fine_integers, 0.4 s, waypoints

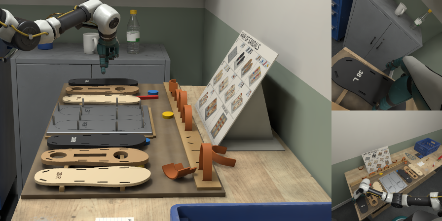R 650 -112 86, 0 0 -100, 64 77 -1, 96, tips 15 -10 124, 24 102 125, 6 104 125, -10 40 66, -21 39 60. Base. Camera -588 -1697 525, 67 68 -29, 72 -70 3
64964,-11215,8631,-10598,-29535,72,9600,1506,-985,12373,2394,10239,12545,606,10399,12536,-1013,4030,6638,-2082,3909,5972,0,0,0

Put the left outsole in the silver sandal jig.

65007,-11130,3557,-10684,-29555,9,9600,1510,-910,12404,2400,10388,12530,608,10332,12533,-1020,4033,6644,-2040,3910,5977,-4,8,6
